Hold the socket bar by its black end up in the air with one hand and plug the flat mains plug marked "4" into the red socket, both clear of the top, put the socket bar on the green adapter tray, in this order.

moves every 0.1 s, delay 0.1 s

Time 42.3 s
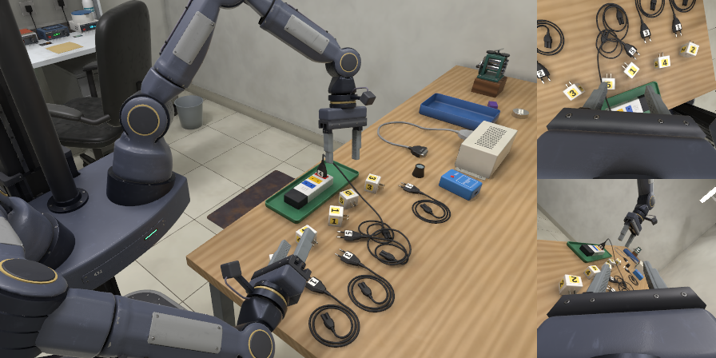C536 R511635387539493592560426469060e427594317 L544639456504593464410487457067e475541482

L500510479506483501500
L500510480506483501500
L500510480505484502500
L501510480505483502500
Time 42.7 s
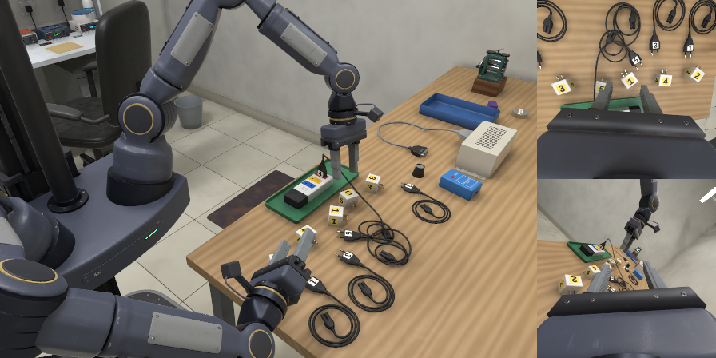C536 R511635387539493592560426469060e427594317 L545644447510596473424490435049e477540475

L500510480505483501500
L500510480505483501500
L500511480505483501500
L500512480505484501500
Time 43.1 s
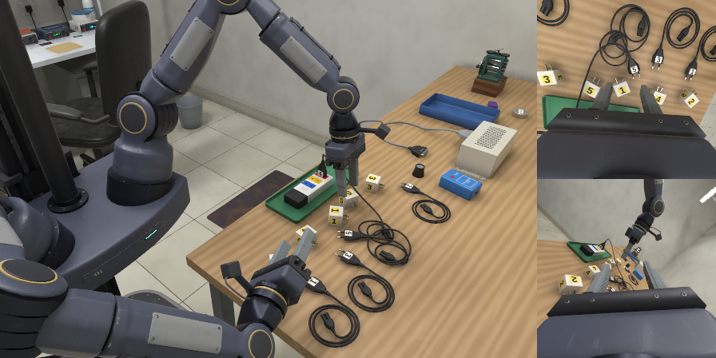C536 R511635387539493592560426469060e427594317 L545649439513598483444493418049e480541465

L500514481505484502500e506508460
L500516483505485502500e505510452
L500519488503490501500e506512459
L501520495501496500500e507513473
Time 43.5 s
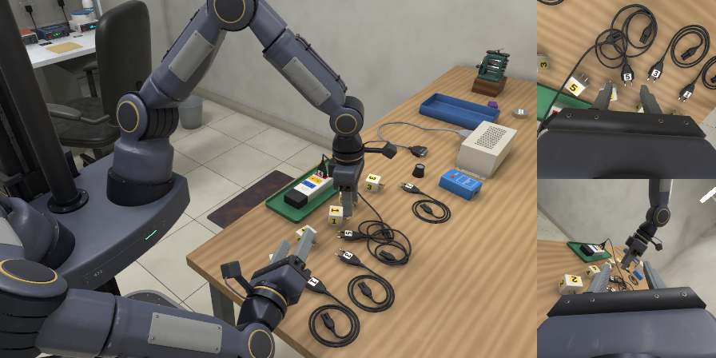C536 R511635387539493592560426469060e427594317 L546656430513599494465499406049e482544448

L501514499e505510484
L500505500
L499500500
hold
